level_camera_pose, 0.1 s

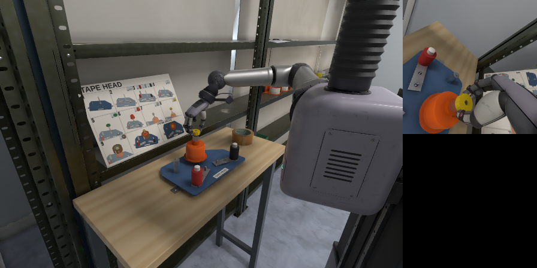R -13 326 745, 1 100 1, -86 2 -51, 24, tips 10 21 104, 20 58 106, 5 58 106, -8 34 50. Base. Camera 1370, 1 41 91, 100 -2 0
R497582436501600501414502449024t500500500i500500500m500500500r500500500 B500500500

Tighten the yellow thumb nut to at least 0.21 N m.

R497582436500600500400500506010t506513497i499490498m500491497r500500499
